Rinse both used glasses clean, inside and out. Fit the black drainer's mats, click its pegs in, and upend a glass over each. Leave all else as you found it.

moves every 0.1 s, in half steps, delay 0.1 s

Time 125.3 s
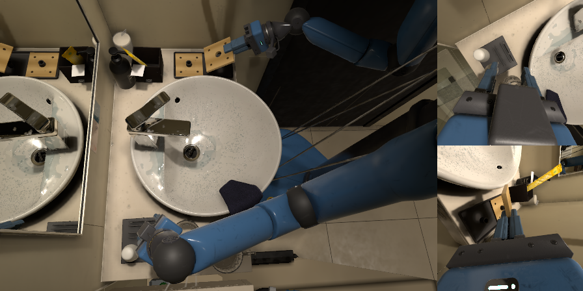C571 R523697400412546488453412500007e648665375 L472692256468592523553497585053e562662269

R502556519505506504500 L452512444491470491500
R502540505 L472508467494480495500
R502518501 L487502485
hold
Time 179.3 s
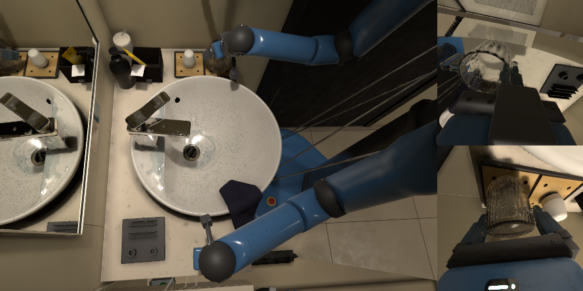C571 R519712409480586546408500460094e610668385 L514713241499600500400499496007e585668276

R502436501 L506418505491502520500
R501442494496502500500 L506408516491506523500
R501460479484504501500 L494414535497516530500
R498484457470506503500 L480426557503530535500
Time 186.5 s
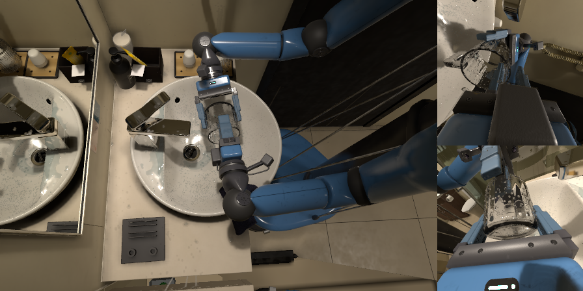C571 R520691333523531408404521483092e585660386 L520675325487521597493402520028e606668284

R471510542538504536500 L509472440
R461510545555502548500 L510464443
R454504555565500555500 L508462451
R454496569569494555500 L506468461
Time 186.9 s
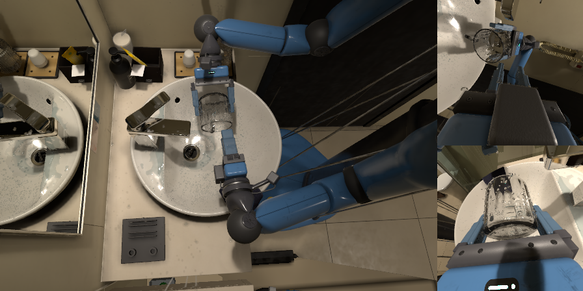C571 R513694342509559420401500488092e588661386 L521670314487521597493402520028e603669285

R457490581573488550500 L503480475
R457480590576484545500
R461470601577480539500
R464464607579478529500 L500498500
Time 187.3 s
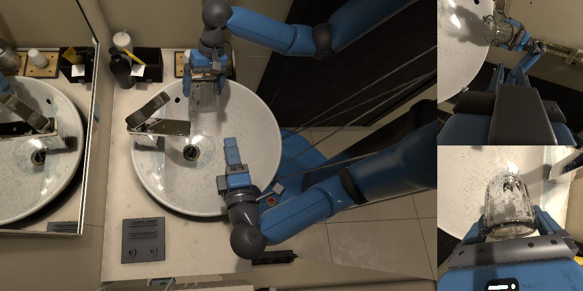C571 R504692359484591463408472472092e590662384 L522665308487521597493402520028e601669284

R467472611576476521500
R468490613568474515500
R469506612557474510500
R472518606547474504500
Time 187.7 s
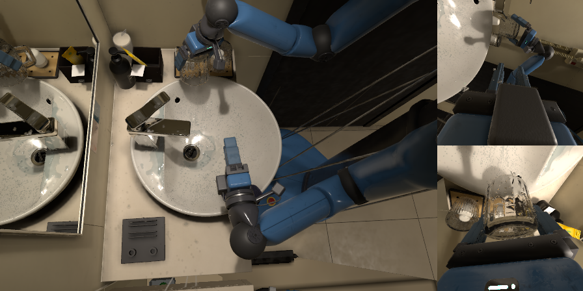C571 R496687383469594511421481442092e588661382 L522665308487521597493402520028e601669284

R478522589536478499500 L502500501
R484520566525484499500
R490512540516488499500
R497506516
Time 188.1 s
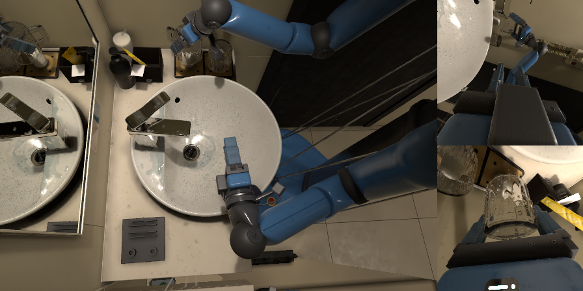C571 R490691404464588532433499426092e589661385 L522665309487521597493402520028e601669284

R501500503
hold
hold
R503516499
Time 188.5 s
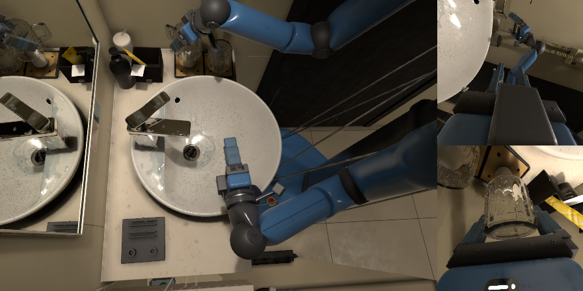C571 R490692405464587533434501425092e589661385 L522665308487521597493402520028e601669284

R503536499
R503548499
R501550498501500503500
R502554501
